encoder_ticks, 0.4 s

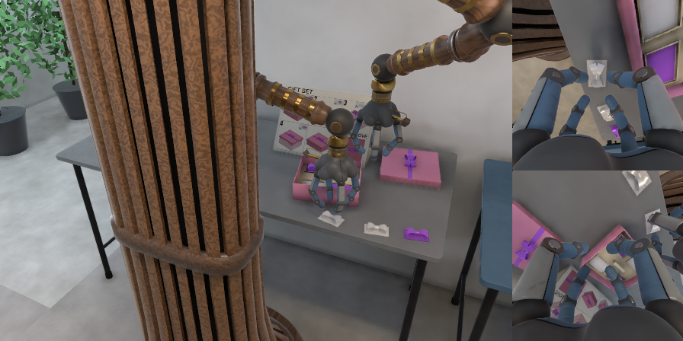R joints 69 67 -128 105 54 -64 -48, 500 -339 189, 0 0 -100, -18 98 0, 53, tips 0 -37 179, 36 0 179, 0 36 179, -36 0 178. L joints -17 32 -84 68 32 -74 -57, 319 -261 73, 0 0 -100, 85 53 0, 54, tips 0 37 179, 37 0 179, 0 -37 179, -36 0 179. Torso joints 681. Base. Camera -765 -524 858, 77 38 -52, 43 -90 -3
2833,2806,593,3244,2659,1319,1507,53,0,-37,179,36,0,179,0,36,179,-36,0,178,1856,2407,1091,2827,2416,1201,1395,54,0,37,179,37,0,179,0,-37,179,-36,0,179,681,0,0,2048

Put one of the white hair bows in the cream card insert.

2833,2806,593,3245,2659,1319,1507,53,0,-37,179,36,0,179,0,36,179,-36,0,178,1857,2403,1088,2825,2407,1207,1399,54,0,36,179,37,0,179,0,-37,179,-37,0,179,680,0,0,2048
